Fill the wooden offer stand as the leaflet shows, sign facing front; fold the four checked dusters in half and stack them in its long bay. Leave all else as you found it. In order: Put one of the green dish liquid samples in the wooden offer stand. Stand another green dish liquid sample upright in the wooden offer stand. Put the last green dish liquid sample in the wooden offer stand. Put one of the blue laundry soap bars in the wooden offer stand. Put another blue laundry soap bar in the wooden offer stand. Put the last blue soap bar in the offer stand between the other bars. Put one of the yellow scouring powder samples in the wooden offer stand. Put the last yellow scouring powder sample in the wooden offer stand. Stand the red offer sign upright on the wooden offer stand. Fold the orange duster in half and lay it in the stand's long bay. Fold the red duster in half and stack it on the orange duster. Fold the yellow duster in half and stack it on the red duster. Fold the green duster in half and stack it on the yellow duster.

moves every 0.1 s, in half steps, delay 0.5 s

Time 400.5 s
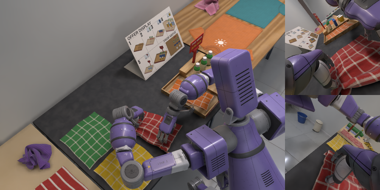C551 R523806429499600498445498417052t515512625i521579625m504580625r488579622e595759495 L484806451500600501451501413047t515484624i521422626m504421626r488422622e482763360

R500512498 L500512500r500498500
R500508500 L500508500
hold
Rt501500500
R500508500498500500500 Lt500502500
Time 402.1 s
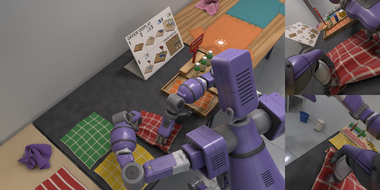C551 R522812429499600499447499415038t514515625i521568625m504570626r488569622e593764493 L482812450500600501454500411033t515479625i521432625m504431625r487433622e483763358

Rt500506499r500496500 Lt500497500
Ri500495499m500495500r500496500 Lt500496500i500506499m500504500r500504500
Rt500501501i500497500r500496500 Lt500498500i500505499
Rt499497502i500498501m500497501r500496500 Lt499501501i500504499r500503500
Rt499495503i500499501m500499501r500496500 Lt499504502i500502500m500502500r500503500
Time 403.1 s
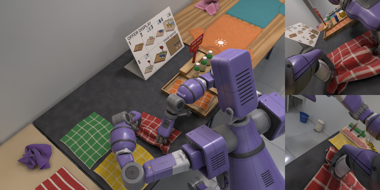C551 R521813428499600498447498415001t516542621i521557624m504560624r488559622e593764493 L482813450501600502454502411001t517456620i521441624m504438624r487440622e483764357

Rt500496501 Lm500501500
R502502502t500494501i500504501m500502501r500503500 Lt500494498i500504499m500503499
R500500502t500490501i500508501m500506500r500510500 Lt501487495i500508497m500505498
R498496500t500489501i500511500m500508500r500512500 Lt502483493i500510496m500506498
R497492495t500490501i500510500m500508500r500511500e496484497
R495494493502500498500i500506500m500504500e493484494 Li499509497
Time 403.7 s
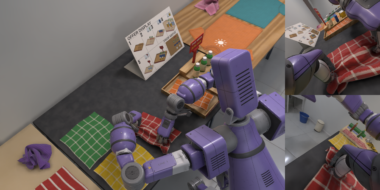C551 R521813428499600498447498415004t515538623i521556625m504559625r488554622e593764493 L482813450501600502454502411007t516463623i521442625m504439625r487444622e483763357

R495496493t500498500r500503500 Lr500501500
R493500493 Lt501487495i499510497
R493502493502500500500 Lm500504499
R495506495 Lm500505499r500501500
R498508498 Lt502486495i500511496
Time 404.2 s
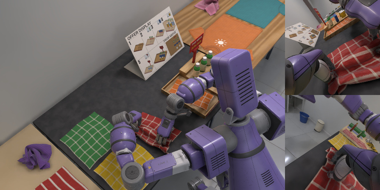C551 R521812428499600499447499415027t515526624i521567625m504568625r488567622e592763493 L482813450501600502454502411000t516457621i521443624m504442624r487445622e483763358

R500508500 Lt502486494r500502500
R500506500 Li500512496m501505498
R500506500500500498500 Lt501485494
Ri500500501
Lm500505498
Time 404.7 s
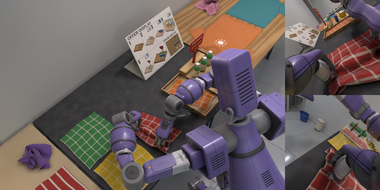C551 R520812426500600501447501415028t515525624i521569625m504568625r487568622e590762491 L483813450501600502454502411000t516457622i520443625m504443624r487446622e483763357

Lt501484493i498513495r500501500
Rt500502500i500497500m500499500r500497500 Lm500505498
R501508504t500505500i500494499m500496500r500494500
R503508507
R505508507t500504500i500498499m500496500r500494500
R504508509t500505500m500496500r500494500
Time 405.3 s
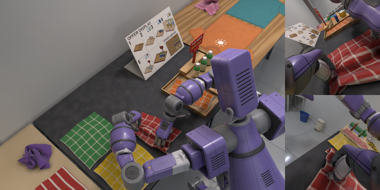C551 R520813426500600500447501415028t515525624i521568626m504568625r487568622e590762491 L482813450501600502454502411000t516457622i522443625m504444624r488447622e483763357

R504508509m500496500r500494500
R504508509t500504500i500499500m500496500r500494500
R505508507t500504500m500496500r500494500
R505508507t500504500i500499500m500496500r500494500 Lm500505498
R504508509t500504500m500496500r500494499
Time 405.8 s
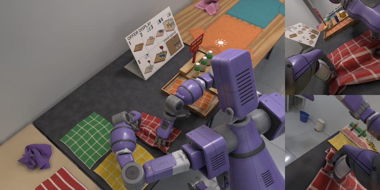C551 R520813427500600500447500415022t515529624i521568626m504564625r487562622e590762492 L483813450501600502454502411000t516457622i520443625m504444624r488448622e483763357

R504508509t500504500m500496500r500494499
Rt500504500i500497499m500495500
Rt500504500m500495500
Rt500505500i500497499m500495500r500499500
R501508504t500505500m500499500
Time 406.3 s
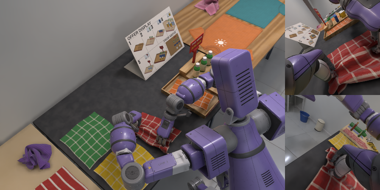C551 R521812428500600500447500415015t515535624i521571626m504558625r487553622e592763492 L483813450501600502454502411000t516457622i520443625m504445624r488448622e483763357

Rt500506500m500499499
hold
Rt500505499i500501500r500502500
Rt500508496i500496499m500495498r500509500
Rt501516492i500491498m501493497
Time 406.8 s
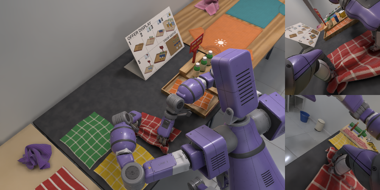C551 R521812428500600500447500415007t515540625i521570625m504554626r487547621e592763493 L483813450501600502454502411000t516457622i520443625m504445624r488448622e483763357

Rt502523489i500488497m501491496
Rt502520491
hold
hold
hold
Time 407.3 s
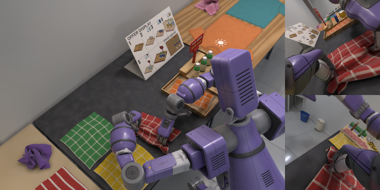C551 R522812429500600501447501415002t515545624i521568625m503555626r487552621e592763493 L483813450501600502454502411000t516457622i520443625m504445624r488448622e483763357

R500504502 L498504500
R500502502 L498502500
R500500502 L498500500
R502498502 L498496500
R502494500 L500494500
R500492500 L502490502
R500490498 L502488502
R502486498500502500500 L502486502500502500500
R502484498 L504484503500504500500
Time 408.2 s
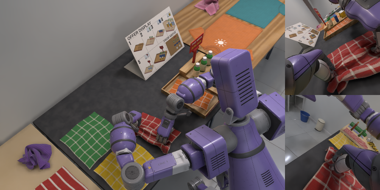C551 R521812429500600501447501415000t517549623i521565624m504555626r487556622e592763493 L482812450501600501454501411000t516457622i520443625m504445624r488448622e483763357

R502482500500502500500 L505482503500504500500
R502480498500502500500 L505482505498504500500
R504480499500504502500 L505480505498504500500
R504480499e505482503 L505480505500504502500
R502480500498502500500e505482503 L507480506500504502500
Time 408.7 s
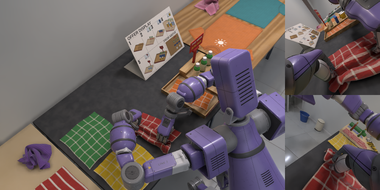C551 R522810429501600501446501416000t517549623i521565624m504555626r487556622e592761493 L483810450501600501454501411000t516457622i520443625m504445624r488448622e483763358

R502480498498502500500 L507480506500504500500
R504480501500504500500 L505480505500506500500
R506478501 L507478506500506500500
R506476501500504500500 L510478510500506500500
R507478504 L512478513
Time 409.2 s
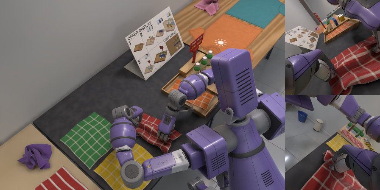C551 R523804429500600501444500417000t517549623i521565624m504555626r487556622e593757494 L484804452500600500450500413000t516457622i520443625m504445624r488448622e482763360

R509478506500504500500 L512478513500504500500e494494517
R509476506 L514476513500506500500
R509476506500504500500 L514474513500506500500
R509476508500504500500 L514476513500506500500
R509476506500504500500 L513476515500506500500
